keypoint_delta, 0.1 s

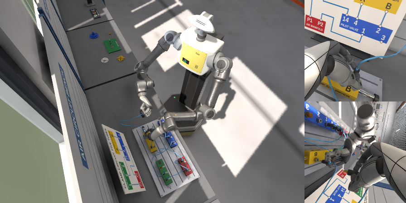R -70 1170 626, -41 53 -74, 86 -4 -50, 2, tips 18 38 121, 19 62 123, 7 49 67, -11 47 60. L -51 1306 548, -60 70 39, 50 -6 87, 2, tips 18 -38 122, 20 -63 122, 7 -49 67, -11 -46 60. Base. Camera 1406, 0 84 54, 100 0 0

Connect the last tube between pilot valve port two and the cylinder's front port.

R500500500504500498497500502t498512495i502489495m500500499r500500500 L501503500497500495501500503t501486495i501511495m500500500r500500500 B500500500
